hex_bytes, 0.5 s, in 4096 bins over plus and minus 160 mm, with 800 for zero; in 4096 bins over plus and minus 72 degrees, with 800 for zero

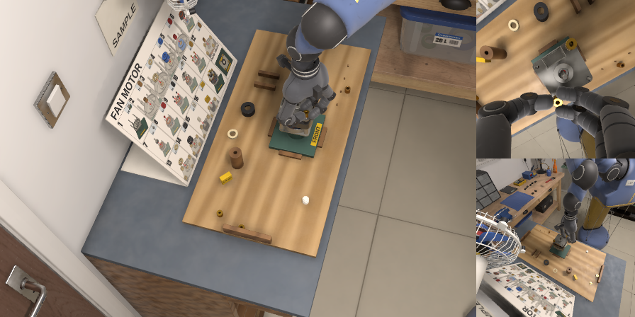R 45 1176 777, 0 100 0, 80 0 59, 2, tips 0 -14 158, 15 10 160, -15 10 160. Base. Camera 1330, -9 87 49, 100 10 0

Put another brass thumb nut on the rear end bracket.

8057FD831800800800FFF800800800800800800800800800800800800
